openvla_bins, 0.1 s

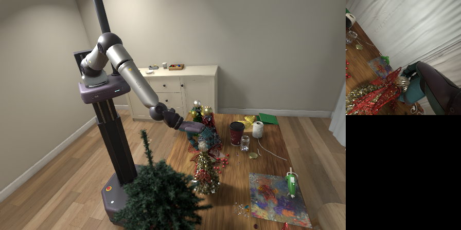R 129 128 775, 39 90 20, 91 -35 -24, 41, tips 15 18 124, 21 74 125, 4 74 126, -12 67 122, -28 69 109. Camera 800, -12 -86 -49

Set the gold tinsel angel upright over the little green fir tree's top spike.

125 111 119 128 132 130 68 128 128 128 128 128 128 128 128 128 128 128 128 128 128 128
